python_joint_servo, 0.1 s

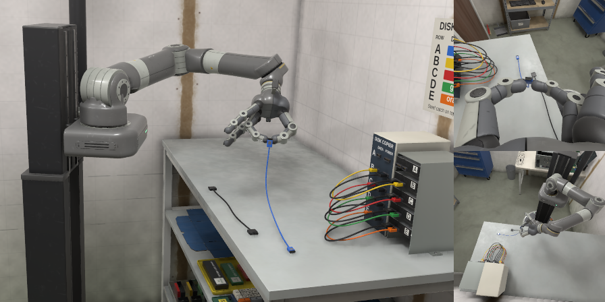R joints -69 82 -93 111 19 72 130, 545 -104 232, -3 -77 -64, -100 1 3, 8, tips 0 -17 158, 30 117 163, 0 13 160, -30 117 163. Torso joints 777. Base. Camera 432 -1663 613, 0 97 -26, 100 1 5
arm.servo_j([-1.202, 1.428, -1.631, 1.929, 0.324, 1.248, 2.265])
arm.gripper.move(0.008)
arm.move_thumb(0.000, -0.017, 0.158)
arm.move_index(0.030, 0.117, 0.163)
arm.move_middle(0.000, 0.013, 0.160)
arm.move_ring(-0.030, 0.117, 0.163)
torso.move(0.777)
base.move(0.000, 0.000, 0.000)

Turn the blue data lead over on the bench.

arm.servo_j([-1.231, 1.557, -1.581, 1.857, 0.293, 1.350, 2.379])
arm.gripper.move(0.004)
arm.move_thumb(0.000, -0.016, 0.157)
arm.move_middle(0.000, 0.011, 0.158)
